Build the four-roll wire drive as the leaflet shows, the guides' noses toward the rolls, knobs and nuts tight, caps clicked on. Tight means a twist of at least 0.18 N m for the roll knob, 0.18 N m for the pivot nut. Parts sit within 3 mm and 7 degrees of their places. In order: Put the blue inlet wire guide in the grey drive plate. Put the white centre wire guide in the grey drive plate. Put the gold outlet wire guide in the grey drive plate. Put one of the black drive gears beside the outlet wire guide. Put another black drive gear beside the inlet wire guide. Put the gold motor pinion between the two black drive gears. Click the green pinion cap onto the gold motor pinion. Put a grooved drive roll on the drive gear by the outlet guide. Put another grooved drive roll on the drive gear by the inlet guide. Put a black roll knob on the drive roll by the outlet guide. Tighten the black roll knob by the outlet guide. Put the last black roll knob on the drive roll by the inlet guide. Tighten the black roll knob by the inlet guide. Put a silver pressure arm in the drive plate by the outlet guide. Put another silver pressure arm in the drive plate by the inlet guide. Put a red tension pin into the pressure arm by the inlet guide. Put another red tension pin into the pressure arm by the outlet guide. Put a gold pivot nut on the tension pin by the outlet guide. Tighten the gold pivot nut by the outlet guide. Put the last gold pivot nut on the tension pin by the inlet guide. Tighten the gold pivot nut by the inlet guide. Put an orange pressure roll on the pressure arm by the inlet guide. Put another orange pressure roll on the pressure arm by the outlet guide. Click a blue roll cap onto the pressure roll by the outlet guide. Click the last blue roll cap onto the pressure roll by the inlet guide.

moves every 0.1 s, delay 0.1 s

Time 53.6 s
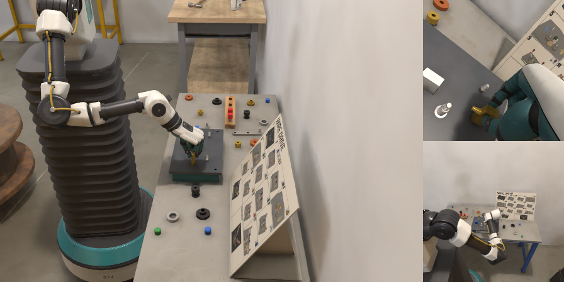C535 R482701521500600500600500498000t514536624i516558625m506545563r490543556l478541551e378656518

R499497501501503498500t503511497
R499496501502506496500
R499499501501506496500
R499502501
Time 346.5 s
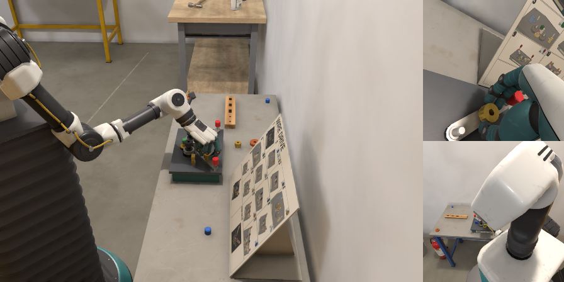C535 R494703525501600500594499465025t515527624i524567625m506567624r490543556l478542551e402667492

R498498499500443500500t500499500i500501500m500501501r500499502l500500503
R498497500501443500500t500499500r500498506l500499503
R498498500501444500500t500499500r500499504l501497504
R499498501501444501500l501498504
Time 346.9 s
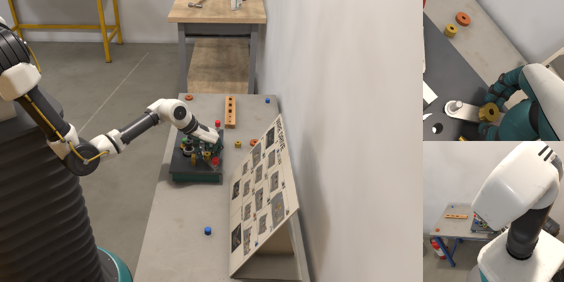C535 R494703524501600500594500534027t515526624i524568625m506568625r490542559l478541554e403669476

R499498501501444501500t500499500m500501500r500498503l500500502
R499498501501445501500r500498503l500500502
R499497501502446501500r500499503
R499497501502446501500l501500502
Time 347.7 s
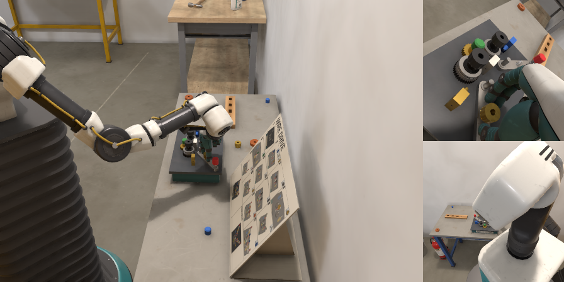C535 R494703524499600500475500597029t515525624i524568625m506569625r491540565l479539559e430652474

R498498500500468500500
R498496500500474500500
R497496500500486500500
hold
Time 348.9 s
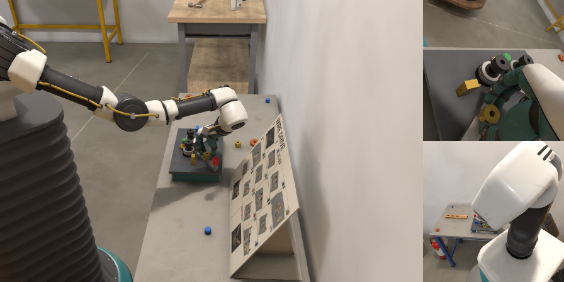C535 R494703525498600500435499576024t515527624i524565625m506566625r491540565l479539559e439640489

R498499500500521499500t501508498i499498499m500498499r499500499l500500499
R498498500500531499500t501516495i499494498m500495497r500500497l500500497
R497498499500537500500t502517495i499493498m500494498r500500497
R497498500501542500500t503516495i499493498m500493497r500500497l501500497
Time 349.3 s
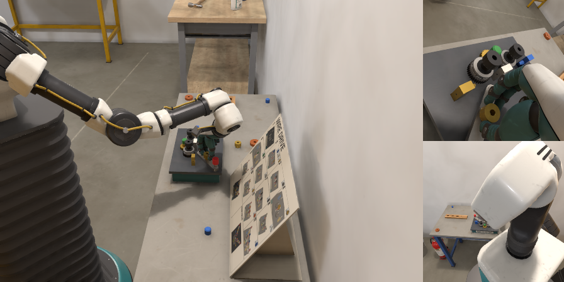C535 R494704525499600500458500591020t514530624i524564625m506564624r490540564l479539558e433648479

R498498500500548500500r500500497
R498498501500552499500t504517495i499491498m499491497r500500497l501501498
R498498501500554499500r500500497l500500498
R498497501501553499500l500500498
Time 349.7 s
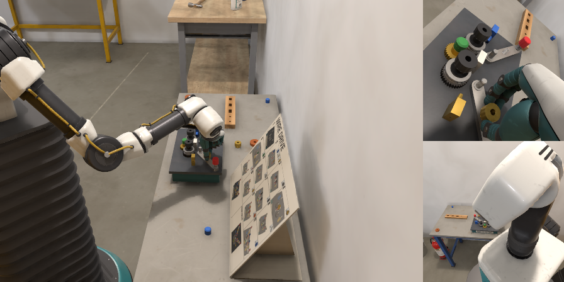C535 R494704524499600500520500598018t514531624i524564625m506564624r490540560l479540555e421658465

R498498501500553499500r500501498l500500498
R499498501500555499500t503515495i498492497l500501498
R499498500499556499500t503514496m500492497r499501498
R499498500499558499500t503513496i498493498m500493497r499501499l500501499
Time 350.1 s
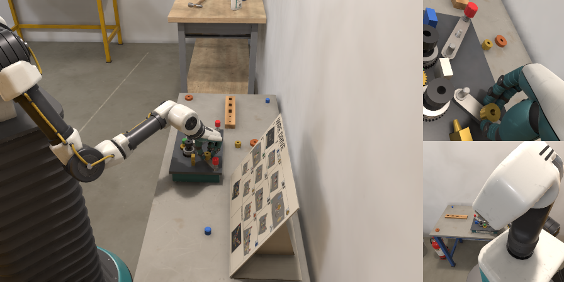C535 R494704525499600502581499559018t515531624i524563625m505564625r491541558l479540552e407667468

R499498500498560499500l500501499
R499498500498561500500i499492498r500502499
R499497500498552499500
R499497500498530499500
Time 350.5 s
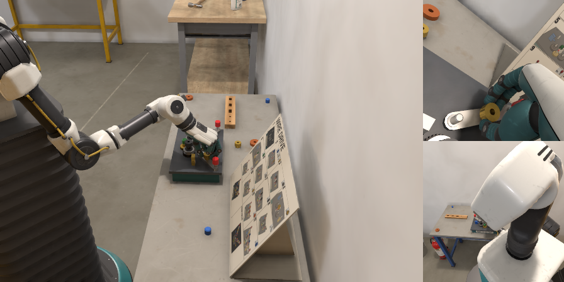C535 R494704525501600502598500482018t516531624i524564625m505564624r490542556l478541551e401669487

Rt500511497i499493498m501495498
Rt499508498i499495499m501496499
R499497500500500500500
Rt500507498i499496499m500497499
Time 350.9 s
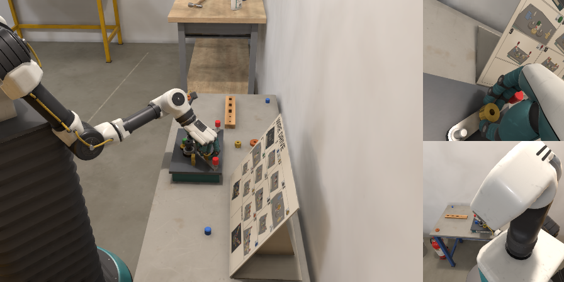C535 R494704525502600500590498457019t516530624i524564625m506564624r490543556l478541551e402667494

R498498500500498500500t500503499i500498499m500499499
R498498500500496500500t500499500i500501500m500501500
R498498500500493500500t500497500i500503500m500503500
R499497500500489500500t500497500i500503500m500503500
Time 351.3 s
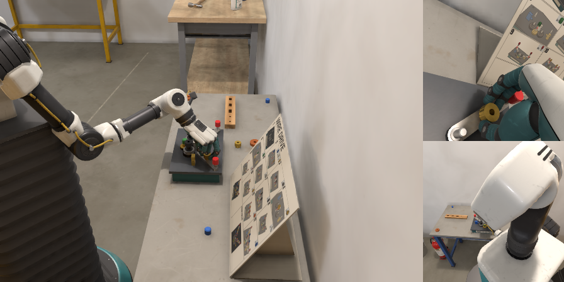C535 R494703525502600500591499458020t516529624i524565625m506564625r490543556l478541551e402667493

R499498500500472500500
R499499500500453500500r500499502l500499502
R499499499500442500500t499499500i499501500m500501500r500499504l500499503
R499497500501442500500r500497505l501498506
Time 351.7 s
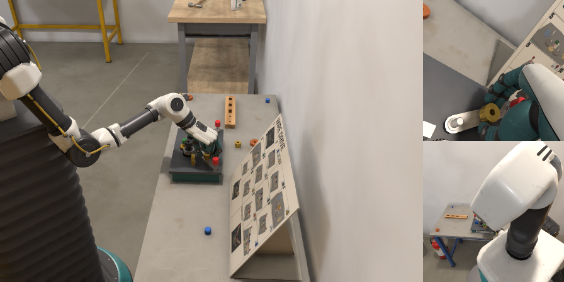C535 R494704525501600500600499495026t516526624i524568625m506567625r490543556l478541551e401669485

R499497500501443500500r500499506l500500504
R499498501501444500500l500500502
R499498501501444500500r500501503l500500502
R499498501501446500500r500500502
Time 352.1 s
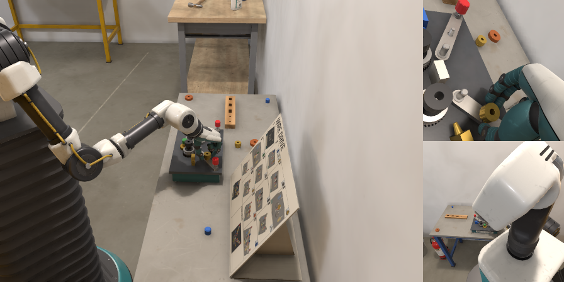C535 R494704524500600500574500567028t515525624i523568625m506568625r490541563l478540556e409666467

R499497501501446500500m500501500
R499497501501447501500r500499501l500500501
R500497501501447501500
R500497501501451501500l501500501
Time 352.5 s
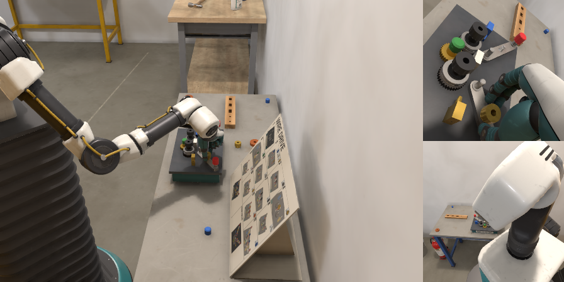C535 R494704525500600500509500600028t515525624i523568625m507569625r490540565l478540558e423657466

R498497501501459501500
R498497501501465501500
R498497500500468500500l500499501
R498497500500474500500
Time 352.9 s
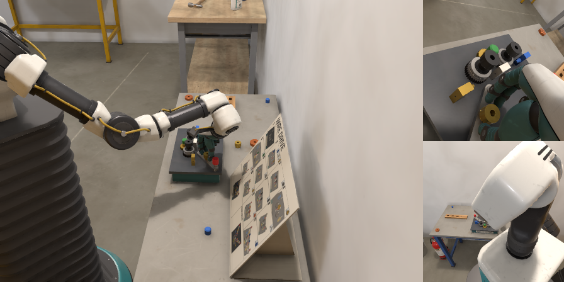C535 R494704525499600501452498588028t515525624i523569625m507569625r490540566l479540559e435646481

R497497500
R497497500499496500500m500500501
hold
R498498500500500500500
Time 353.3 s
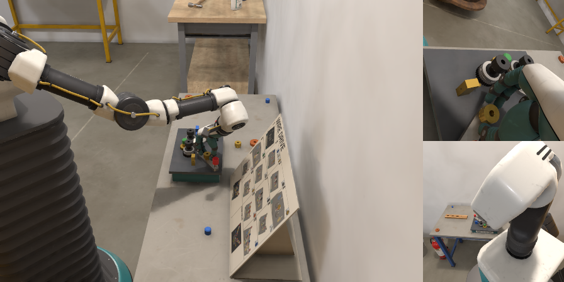C535 R494703525498600501433498574028t515525624i523569625m506569625r490540566l479539560e439639490

hold
hold
R498498500500502500500t500504500i500495500m500495500
R497498500500504500500m500494500
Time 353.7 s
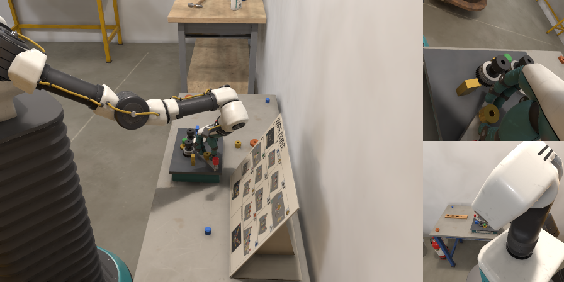C535 R494703525498600501433498574028t515525624i523569625m506568626r490540566l479539560e440638490

R498498499500507499500t500504500i500495500
R498498500500511499500t500503499i500500499m500499499l500500499
R498499500500521500500t501511497i499497498m500497497r500501498l500501498
R498499499500531500500t502517495i499493498m499493496r500500497l501500497
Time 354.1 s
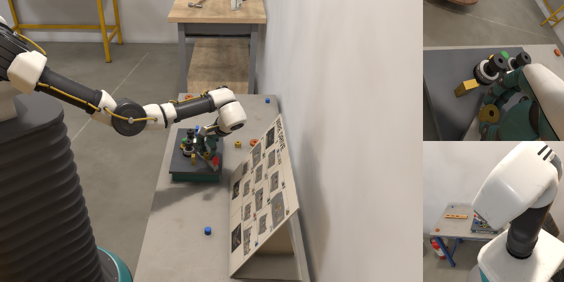C535 R494703525499600501440499580021t515527624i524564625m506564626r490540566l479539560e437643486

R498498499500537500500t503518495i499493498r500500497l501501497
R497498500500542500500t503517495i499492498m499491497r500500497
R497498500501548500500t503517495i499491497m500491497r500500497l501500498
R497498500501552499500r500500497l500500498
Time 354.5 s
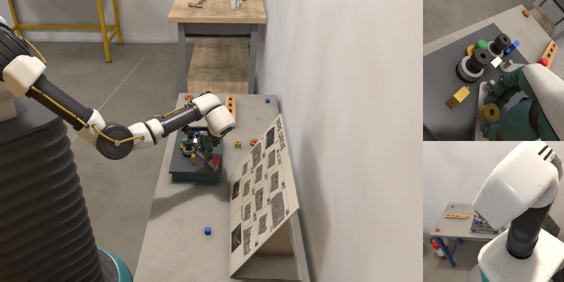C535 R494704525499600501477499597018t514530624i523564625m506563624r490540563l479540556e428653471

R497498501500554499500t504517495r500500497l500500498
R497498501500553499500
R498498501500553499500t505515495i498492498m500492497r500501498l500501498
R498498501500553499500
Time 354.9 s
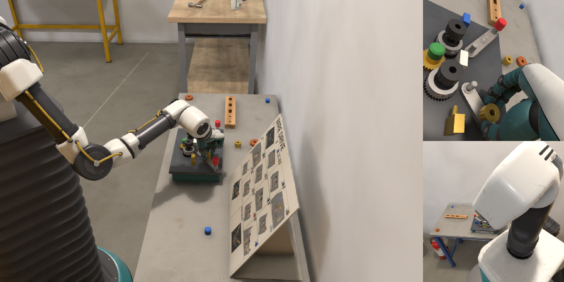C535 R494703525500600501553499585018t513530624i524563625m506563625r490540559l479540554e414663464

R498498501500555499500t504514496m500493498r499501498l500501498
R498498501500557499500
R498498501499559500500t503513497r500501499l500501499
R498498501499561500500t503512497i499492498r500502499
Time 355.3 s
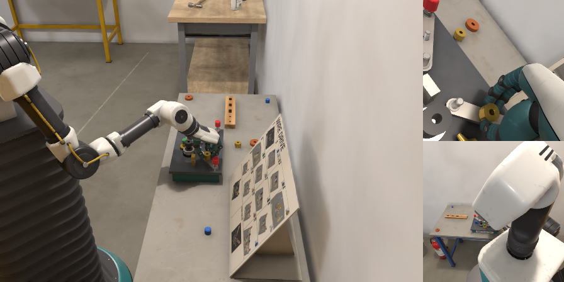C535 R494703524501600502597498525018t515530624i523564625m506563625r490541557l478541552e402669477

R498498501499554499500t502511497m500494498
R498498501499533499500
R499498501t502510497i499493498m500495498
Rt502509497
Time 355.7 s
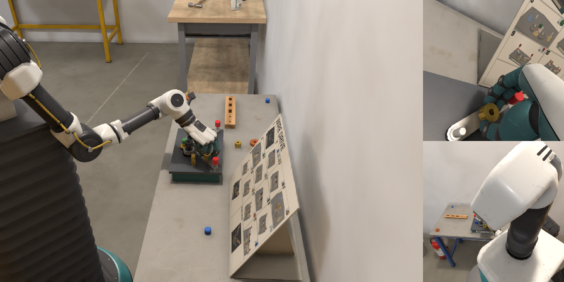C535 R494703525503600501591498458018t515530624i524564625m506563625r490543556l478542551e401667493

R499498501499500500500i499494498
Rm500496498
Rt503511497i499493498m500495498
Ri499494498
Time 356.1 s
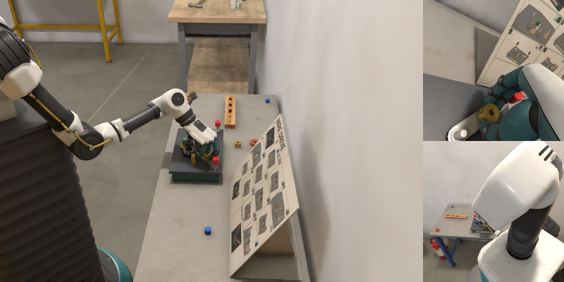C535 R494704525503600500590497457019t515529624i524563625m506563625r490543556l478542551e402667494

R498498500500498500500t501504499i499497499m500498499
R498498500500496500500t500499500i500501500m500501500
R499498500500494500500t500497500i500503500m500503500
R499498500500491500500t500496500i500503500m500503500
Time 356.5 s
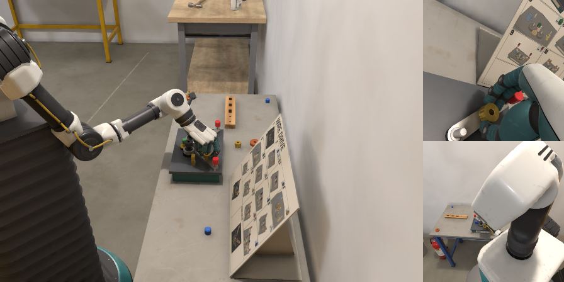C535 R494703525503600500592497460021t515528624i524565625m506565625r490543556l478542551e401667493

R499498500500474500500
R499499500500454500500t500499500m500502500r500499502l500499501
R499498499500443500500i500501500m500502500r500498504l501498503
R499497499501441500500r500499503l500499503
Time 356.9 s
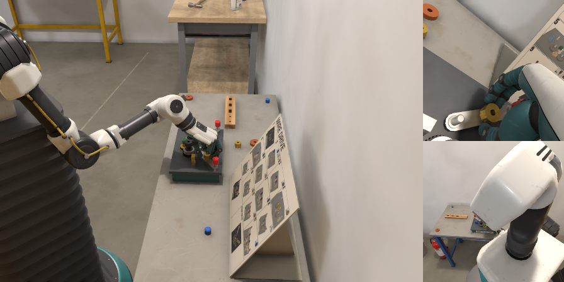C535 R494704525502600500600498502027t515525624i524568625m506568625r490542557l478541552e400669486

R499497499501443500500t500499500r500499506l501499505
R499498500501445500500
R499498501501447500500r500499504l500500503
R499498501501446501500r500500502l500500502
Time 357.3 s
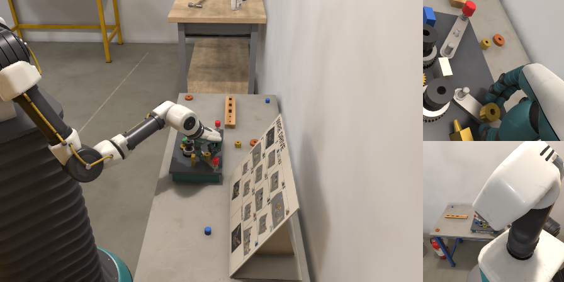C535 R494704525501600501570498572029t515525624i524568625m506569625r490540563l479540557e408667467

R499498500501446501500r500500502
R500497500501446501500
R500497500501447500500l500499501
R500497501501450500500
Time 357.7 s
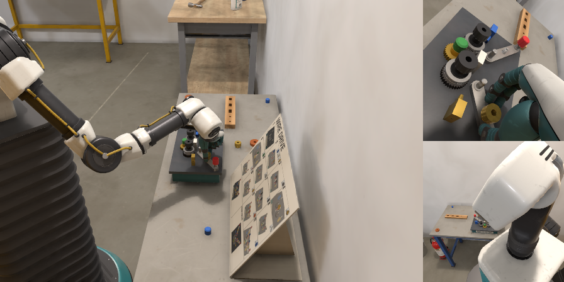C535 R494704525499600501504499600029t515525624i524568625m506569625r490540566l479540559e422658465

R499497501501459501500
R498497501501468501500
R498497500500472501500
R498497500500473500500
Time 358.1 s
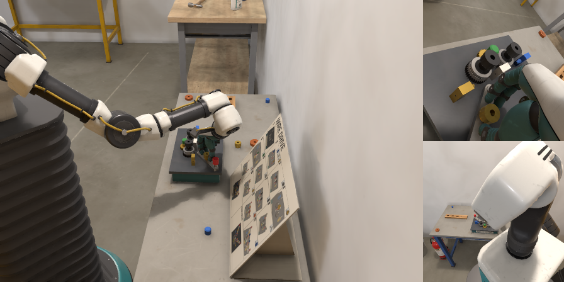C535 R494704525498600502451497587029t515525624i524568625m506569625r490540566l478539559e434647480

R497497500500480500500
R497497500500490500500
R498497500499497500500
hold
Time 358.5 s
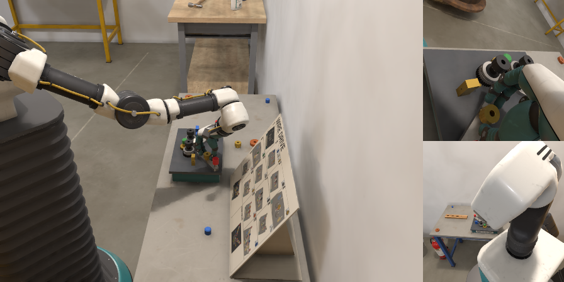C535 R494704525497600502433497574028t515525624i524568625m506568625r490540566l478539559e440638490

hold
R498498500500502500500t500504500i500496500m500496500
R498498500500504500500
R498498499500507500500i500496500m500496500
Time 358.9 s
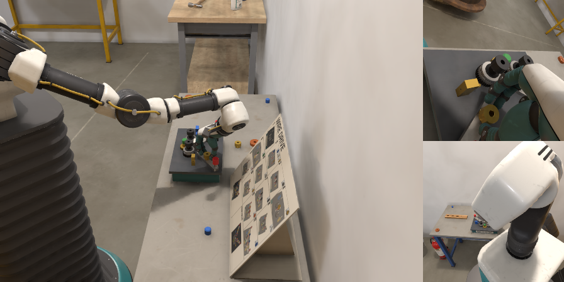C535 R494703525497600501434497575025t515526624i524566625m506566625r490540566l478539559e440637491

R498498499500511499500t501500500i499500500m500501500
R498499499500520499500t501507498i499498499m500498499r500500499l501501499
R497499499500529500500t502513497i499495498m500495498r500500497l501501497
R497498499500534500500t502515496i499493498m500493498
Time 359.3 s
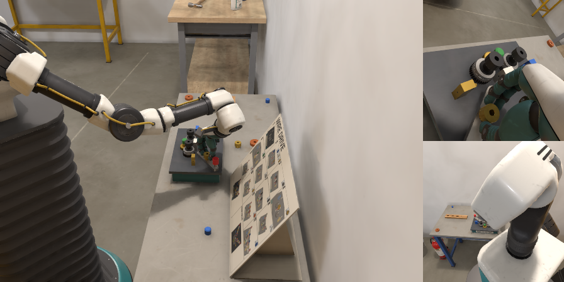C535 R494704525498600501446498584022t515528624i523565625m506565625r490540566l479539559e436644484

R498498500501538500500t502515496i499492498m500493497r500500497l501500497
R498498501501545500500t503516496i499491498m500491497r500500497
R498498501501550500500t503516495l500500498
R498498501500553499500m499491497r500500497l500500498
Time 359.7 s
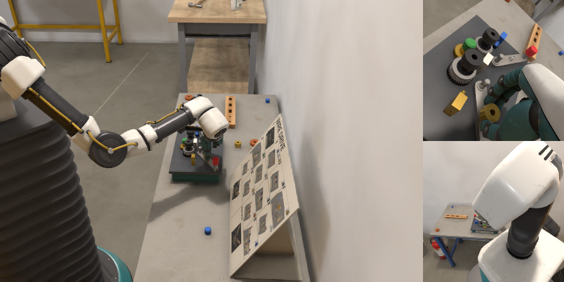C535 R494704524498600502496498600018t514530623i524564625m506564625r490540562l479540556e426655468

R498498501500553499500l500500498
R498498501500553499500r500501497l500501498
R498498501500553499500t503514496l500501498
R499498501500554499500
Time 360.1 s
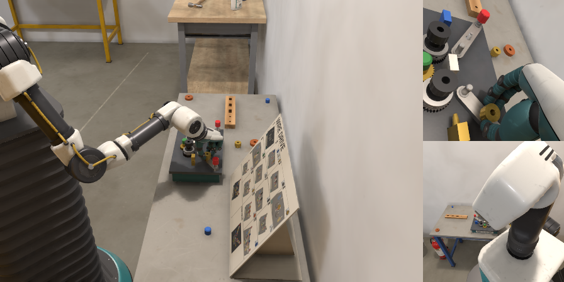C535 R494704525501600503570497571018t514531623i524563625m506564625r490541558l479540553e411665464

R499498500500555499500r499501499l500501499
R499498500499556500500t502513497m500492497
R499499501499559500500i498492498r500501499l500501499
R499498501498559500500t501512496m500493497r500501499
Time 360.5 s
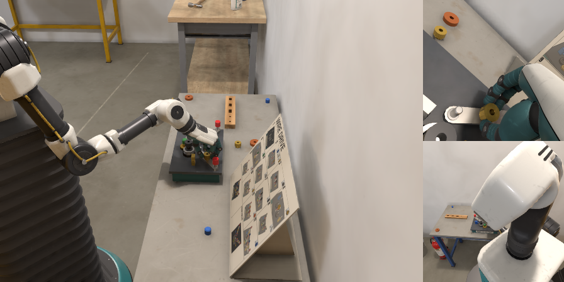C535 R494704525503600503600497503018t515530624i524564625m506564625r490542557l478541551e400670479

R498498501498542499500i499493498
R498498500498519500500t501511497m500494498r500501499
hold
hold
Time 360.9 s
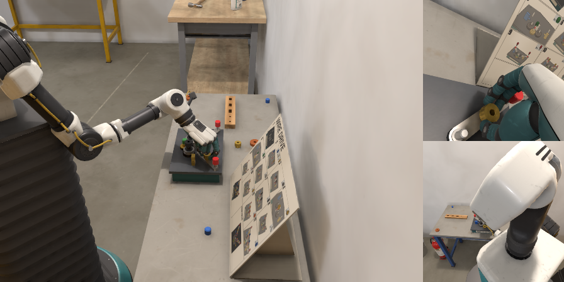C535 R494704525504600501590497457018t515530624i524563625m506564625r490543556l478542551e401667493

hold
R499498500499498500500t500506499i499496499m500497499
R499498500499496500500t500501500i500499500m500499500
R499498500500493500500t500498500i500502500m500502500
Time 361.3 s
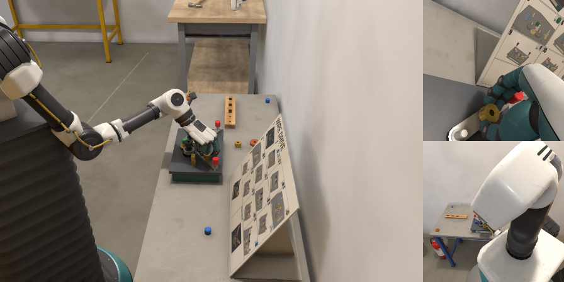C535 R494704525504600500591497458019t515529624i524564625m506564625r490543556l478542551e401667494

R499498500500487500500t500497500i500504500m500504500
R499499500500469500500
R499499500500451500500
R499498499500443500500t500499500i500502500m500501500r500499502l500499501
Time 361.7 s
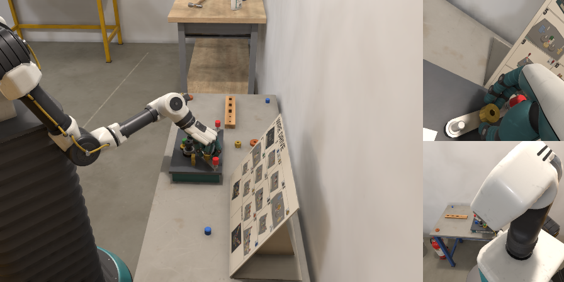C535 R494704525503600501599497486026t515526624i524567625m506567625r490543556l478542551e400668489

R499497499501444500500m500501500r500498506l501498505
R499498500501446500500t500499500r500499504l500499504
R499498501501446500500r500498504l501498504
R499498501501446501500r500499505l501498503
